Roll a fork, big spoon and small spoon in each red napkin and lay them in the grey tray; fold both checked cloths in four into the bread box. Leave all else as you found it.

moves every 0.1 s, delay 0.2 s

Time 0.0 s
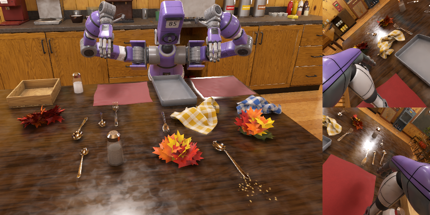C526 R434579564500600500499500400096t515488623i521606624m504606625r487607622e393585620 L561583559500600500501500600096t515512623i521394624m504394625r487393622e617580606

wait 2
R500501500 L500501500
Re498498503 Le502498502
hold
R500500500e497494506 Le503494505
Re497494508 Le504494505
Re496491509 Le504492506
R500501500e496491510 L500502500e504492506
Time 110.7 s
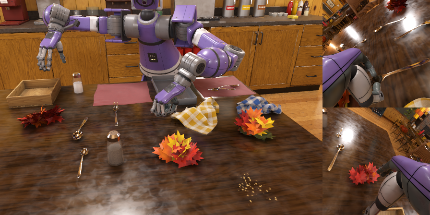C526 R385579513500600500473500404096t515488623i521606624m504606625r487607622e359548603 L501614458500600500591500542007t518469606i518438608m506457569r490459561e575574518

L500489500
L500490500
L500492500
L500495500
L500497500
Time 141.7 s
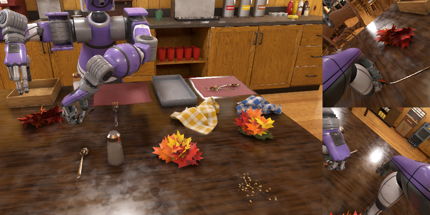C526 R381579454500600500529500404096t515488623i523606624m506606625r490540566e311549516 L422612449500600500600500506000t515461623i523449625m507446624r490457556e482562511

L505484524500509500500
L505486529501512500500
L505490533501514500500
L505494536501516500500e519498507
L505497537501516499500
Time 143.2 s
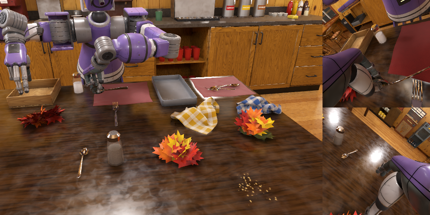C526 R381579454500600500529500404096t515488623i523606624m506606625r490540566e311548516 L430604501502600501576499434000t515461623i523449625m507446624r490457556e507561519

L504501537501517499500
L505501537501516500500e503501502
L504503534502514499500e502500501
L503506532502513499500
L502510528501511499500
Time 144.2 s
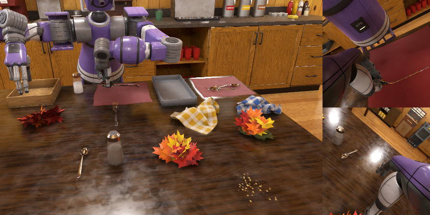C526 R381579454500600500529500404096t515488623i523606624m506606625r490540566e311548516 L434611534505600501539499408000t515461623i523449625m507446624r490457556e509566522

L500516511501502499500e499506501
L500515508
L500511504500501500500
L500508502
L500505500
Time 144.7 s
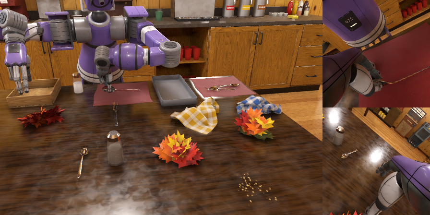C526 R381579454500600500529500404096t515488623i523606624m506606625r490540566e311548516 L434620540507600503535500407000t515461623i523449625m507446624r490457556e508571522

L500503500
hold
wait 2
Lt501495499i500504499m500501500
L500499500t500501500i500501500m500501500
Li500499500m500499500
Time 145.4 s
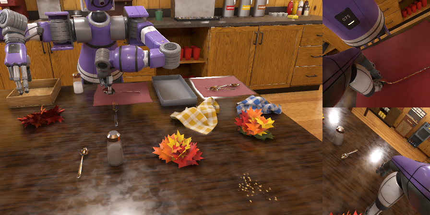C526 R381579454500600500529500404096t515488623i523606624m506606625r490540566e311548516 L434622540506600502535500406000t515461623i523449625m507446624r490457556e508573523

L500499500t500502500i500498500m500498500
L500499500t500502500i500497500m500497500
Lt500503500i499497500m500497500
Lt500510500i499487499m500491500r500501504
Lt500512501m500489501r500502506
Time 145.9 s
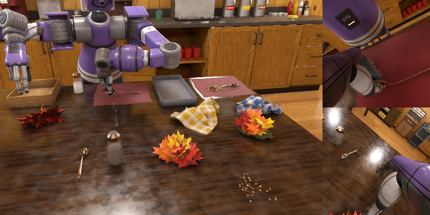C526 R381579454500600500529500404096t515488623i523606624m506606625r490540566e311548516 L434621540506600502535500406004t515464623i524446626m507443624r490457556e508573523

Lt500509501i501488500r500503507
Lt500504501r500501505
Lm500498500r500500504
hold
hold
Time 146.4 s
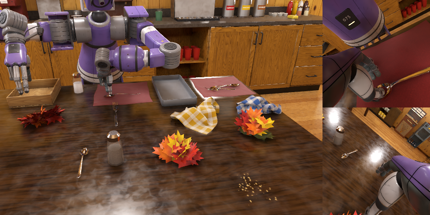C526 R381579454500600500529500404096t515488623i523606624m506606625r490540566e311548516 L434621540506600502535500406029t515475624i523432625m507432625r490460563e508572523

hold
L500498500t500502500i500497500m500497500
L500497500t500505500i500494500m500495500
L500494499i500495500
L500491499
L500488499
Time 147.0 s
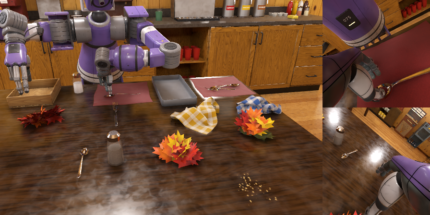C526 R381579454500600500529500404096t515488623i523606624m506606625r490540566e311548516 L434621540506600502535500406034t515477624i524429625m507428625r490459566e508572523

L500486498
L501485495
L502484491
L503482487
L504480485
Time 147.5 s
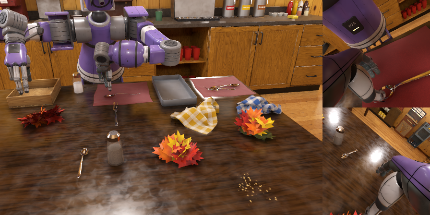C526 R381579454500600500529500404096t515488623i523606624m506606625r490540566e311548516 L434614539506600502535500406040t515480624i524426625m507426625r490459566e508569522

L504482485
L504485487e500487498
L503489490
L501494494
L500497498
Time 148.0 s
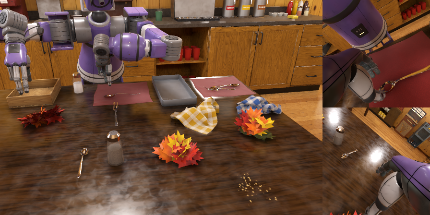C526 R381579454500600500529500404096t515488623i523606624m506606625r490540566e311548516 L436605532506600503535500406040t515480624i524426625m507426625r490459566e509563521

hold
L500500500
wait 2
Lt500504501i499495501m499504498
Lt500513502i497485502m498517487
Lt500523500i494476500m499529468
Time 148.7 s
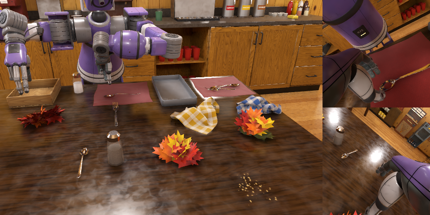C526 R381579454500600500529500404096t515488623i523606624m506606625r490540566e311548516 L436603530506600502535500406040t515481624i524426625m507426625r490459566e509562521

Lt500525498i494478498m500524459
Lt500520497i494484496m501512465
Lm501502485
Lm501501494
Lm500500496
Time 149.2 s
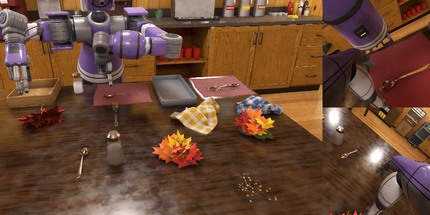C526 R381579454500600500529500404096t515488623i523606624m506606625r490540566e311548516 L436603530506600502535500406069t515510624i516397624m506456579r490459566e509562521

Li500499500
Lm500500498
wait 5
R502501499500499500500t500501500i501497501m500499500 L501500499500499500500t500499501i500505502
R504502498500497500500t500506501i501490501m500493500 L501500497500497500500t500493502i500513502
R507503496500494500500t500512501i500485501m500488500 L502501494499494500500t500488501i500517498
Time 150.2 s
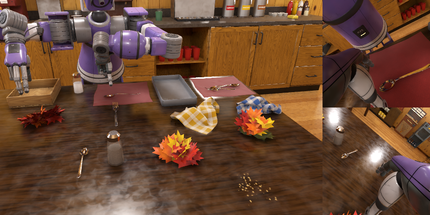C526 R381579454500600500529500404096t515488623i523606624m506606625r490540566e311548516 L436603530506600502535500406073t515513623i515394623m506456574r490459566e509562521

R510504494499491500500t500514501i500488500m500488500 L503501491499492500500t500487501
R513506491499488501500t500512500i500489500m500488500 L504501489500490500500t500489500i500509489
R516508489499486501500t500511500i500489500m500488500 L504502487500488501500t501494499i501511485
R517508489499485500500t500513500i500488500m500488500 L505502486499487501500t500498497i501511487
R519508489499484500500t500513500i500491500m500488500 L505502485499485501500t500495493i501510493
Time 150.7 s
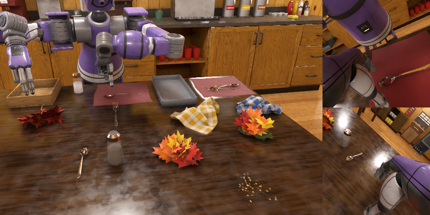C526 R385581451499600499541499409073t515503624i524589626m506592625r490540566e313549513 L437603527506600503546499411048t515498626i515414621m506456574r490459566e512562522

R518508489499484500500t500504500m500495500 L505502485499485500500t500489485i501510498
R518508488499484500500t500503500m500495500 L505502484499486500500t501489484i501505500e512496508
R518508488499484500500t500499500i500499500m500499500 L505502485499486501500t501490488i501505500
R519508489499484501500t500507499i500496499m500496499r500500499 L505502485499486501500t501491495i500504500
R519508489499484501500t500501500i500499500m500499500r499500500 L505502485499485501500t501490499
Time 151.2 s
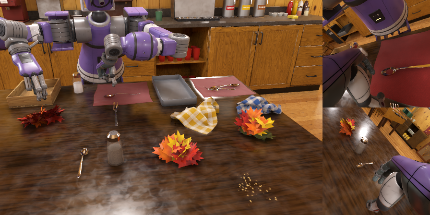C526 R395585445499600498566499425047t515515624i524576626m506578625r490540566e319550506 L440605519505600503567499426027t516485612i517431608m506456574r490459566e517562527

R518508488499484500500t500505500i500498500m500497500r499500500 L505502485499486500500t500498500i500501500
R517508488499485500500t500499500i500502500m500500501r500500501e518501485 L505502486499486500500t500500499i501503499m500500498r500500499
R518508488499484500500e519501485 L505502485499486501500t500499500i500501500m499500500r500500501
R519509489499484500500m500501500 L505502485499485501500t501496500m500500501
R518509489499484501500 L505502485499486501500t501496500m500500501
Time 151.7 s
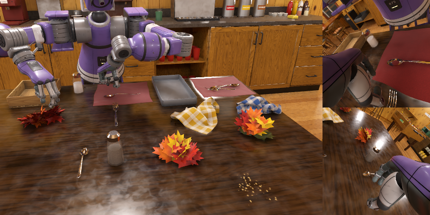C526 R404590439499600496585499447039t515520624i524574625m506575625r489540566e327552498 L442606511503600502584499446017t516477607i518434608m506457574r490459566e522562531

R518508489499484501500 L505501485499486500500t500499499i500501499r500501500
R518508488499484500500 L505502485499485500500t500497498i500504498m500500498r500500498
R518508488499484500500 L505502485499485501500t500499500i500499500m500499500r500500499
R518509488499484501500 L505502485499486501500m500500501
R518509489499486501500 L505503486499487500500r500500501e505497505
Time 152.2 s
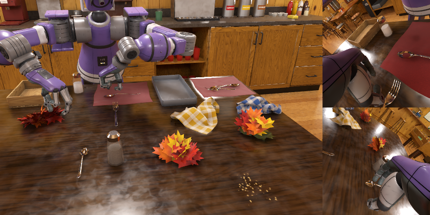C526 R414594432500600494596499474042t515518624i524575625m506575625r490540566e339555490 L445606503502600501595499470012t517473606i518436607m506457574r490460566e525562534

R517510490499487500500 L504504487499487500500e504497504
R515512490499489500500 L504505488499488500500e504499504
R514514491500491500500 L504507489499490501500
R513515492500494501500 L503509490499491501500
R512517493499496501500 L503511491500492500500
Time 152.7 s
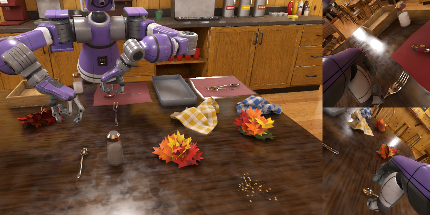C526 R423599427501600493600499499042t515518624i524575625m506575625r490540566e354558484 L447608496501600500600499494012t517472606i518434608m506457575r490460566e528562537

R510518493499497500500 L503512492500494500500
R510519493500497500500 L502512492499494500500
R511517494500498500500 L503511492499494500500
R510517494499498500500 L503510493500494500500
R508514495499498500500 L502509494500495500500
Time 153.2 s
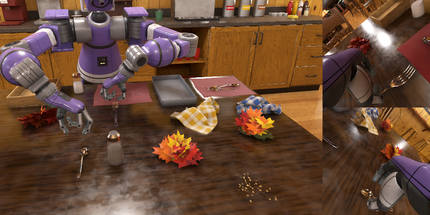C526 R429608422501600494600500508042t515518624i524575625m506575625r490540566e366562482 L448614491500600500600500508012t517472606i518434608m506457575r490460566e528565538

R507512496500498500500 L501508495500496500500
R505508497 L501505496500497500500
R503505498 L501503498500498500500
R501502499
hold
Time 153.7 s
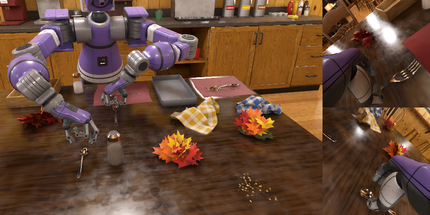C526 R433616420501600494599500511042t515518624i524575625m506575625r490540566e375564482 L450618487500600500599500516012t517472606i518434608m506457575r490460566e528566538

hold
L500501500
R500502500 L500503500t500497499i500502499m500500499r500500499
R500504500 L500504500t500499500i500501500r500501500
R500506500 L500505500t500498499i500502499r500500499
R500506500 L500506500t501496499i501504499m500500497r500500498
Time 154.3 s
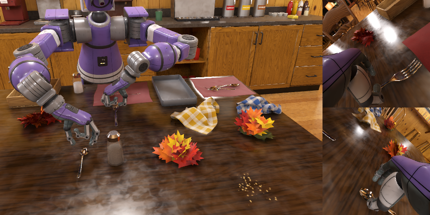C526 R434616420501600493599500511042t515518624i524575625m506575625r490540566e376564482 L450619487500600500599500517011t517472606i518434607m506457574r490460566e528567538

R500506500 L499506500t500500501i500500501m500500501r500500501
R500506500 L499506500r500500501
R500506500 L500506500
R500505500 L500506500
R501505500 L500506500
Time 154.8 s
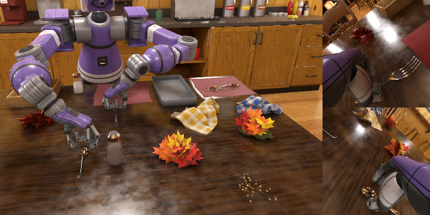C526 R433619420501600493599500511042t515518624i524575625m506575625r490540566e377566482 L449622487500600500599500517008t517469606i518436608m506457574r490460566e528569538

R501506500 L500506500
R500506500 L500505500e500499500
R499506499 L500505500
R500506500 L500506500
R500506500 L500507500
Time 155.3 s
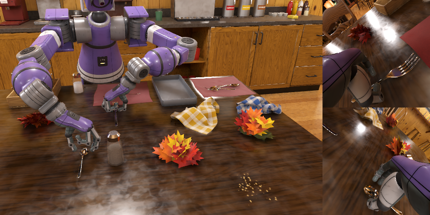C526 R434622420501600493599500511042t515518624i524575625m506575625r490540566e378567482 L449625487500600500599500517009t517470607i518435608m506457575r490460566e527570538

R500505500 L500506499
R500504500 L500504500
R500503500 L500503500
hold
R500501500 L500501500
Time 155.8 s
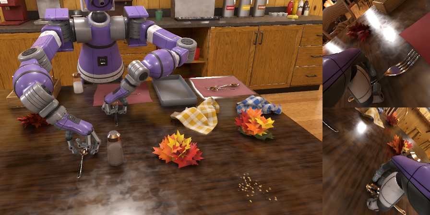C526 R434625420501600493599500511042t515518624i524575625m506575625r490540566e379568483 L449628487500600500599500517009t517470607i518435608m506457575r490460566e527571538

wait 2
Rt500501501m500499500 Lt500499500i500502500
Rt500505500i500496500m500495500 Lt500495500i500505500
Rt500505500 Li500505500
Rt500506500i500496500m500495500 Li501506500
Rt500504500i500496500m500495500 Li501506500
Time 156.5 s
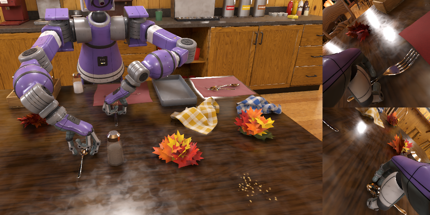C526 R434626420501600493599500511039t515520624i524574625m506573625r490540566e379569483 L449629487500600500599500517005t517468607i518438608m506457574r490460566e527571538

Rt500504500i500496500m500495500 Li501506500
Rt500505500i500496500m500495500 Lt500498499i500506499
Rt500505500i500496500m500495500 Lt500497499i500505499
Rt500502500i500496500m500495500 Lt500499500i500501500
Rt500500499i500496500m500500499 Lt501499499i501502498m500500499
